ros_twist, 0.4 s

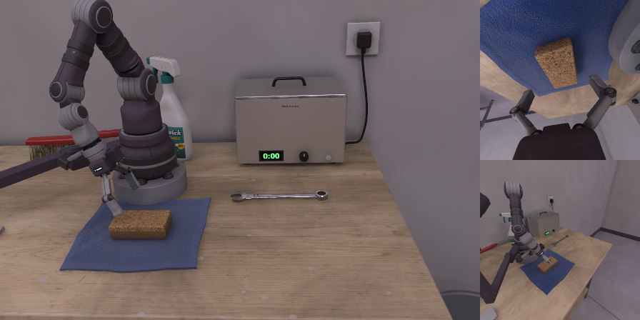R 143 -126 74, 29 28 -92, -70 72 0, 92. Camera 871 -451 497, -70 58 -41, 66 75 -5

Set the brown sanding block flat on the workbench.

twist: {linear: {x: 0.000, y: 0.001, z: -0.004}, angular: {x: 0.01, y: 0.00, z: 0.00}}
gripper: {position: 0.092}
